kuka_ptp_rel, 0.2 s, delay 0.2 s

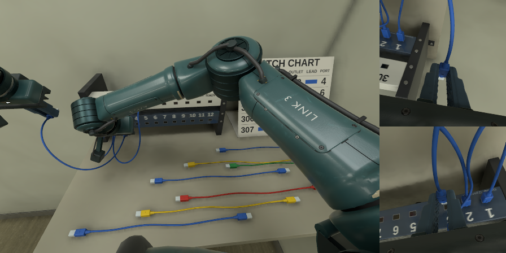R joints 104 -6 -113 77 -111 74 -78, 563 66 92, 62 -13 -77, 21 98 0, 13. L joints 118 51 -111 98 -91 62 -145, 577 240 198, 52 -12 -85, 23 97 0, 13. Torso joints 441. Base. Head -17 39. Camera 111 -25 445, 74 -23 -63, -30 -95 0

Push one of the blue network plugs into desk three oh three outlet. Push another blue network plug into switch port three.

R: PTP_REL {A1 -0.14, A2 0.26, A3 -0.21, A4 -1.04, A5 -0.44, A6 -1.02, A7 -1.55}
R: GRIP(7.0)
L: GRIP(6.9)
